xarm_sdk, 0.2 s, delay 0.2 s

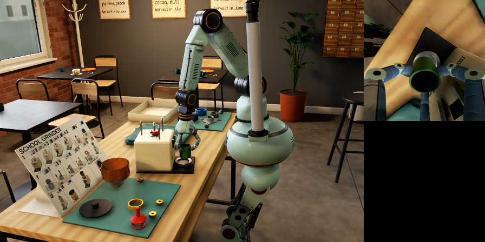R 259 221 91, 5 0 -100, 97 23 5, 50, tips 0 -32 139, 28 18 136, -28 18 136. Base. Camera -187 1616 738, 29 -90 -33, -95 -30 -3
arm.set_servo_cartesian([258.9, 221.2, 91.2, 177.4, 0.3, 103.2])
arm.set_gripper_position(298)
arm.move_thumb(0.0, -32.2, 139.1)
arm.move_index(28.1, 17.7, 136.2)
arm.move_middle(-28.3, 17.7, 136.3)
base.move(0.0, 0.0, 0.0)

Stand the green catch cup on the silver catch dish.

arm.set_servo_cartesian([268.9, 223.1, 66.5, 177.5, 0.1, 103.1])
arm.set_gripper_position(210)
arm.move_thumb(0.0, -22.9, 135.3)
arm.move_index(12.3, 11.2, 130.1)
arm.move_middle(-12.8, 10.7, 129.4)
